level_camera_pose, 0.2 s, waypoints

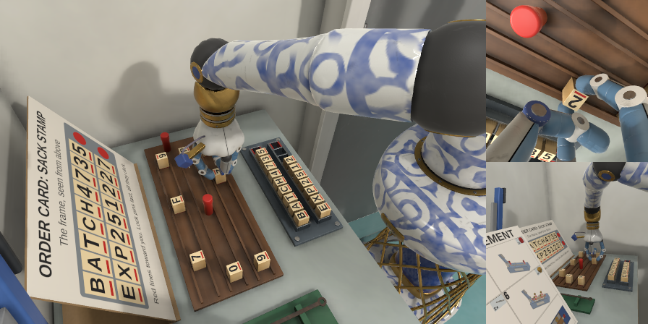R -38 527 458, 0 100 1, -39 -1 92, 29, tips 0 29 102, 17 9 147, -17 8 146. Base. Camera 568, 1 73 68, 100 -1 0
R490632364500600501461499592029t500500500i500500500m500500500 B500500500

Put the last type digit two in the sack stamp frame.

R491628364500600500461499592014t500500499i493499497m508500497
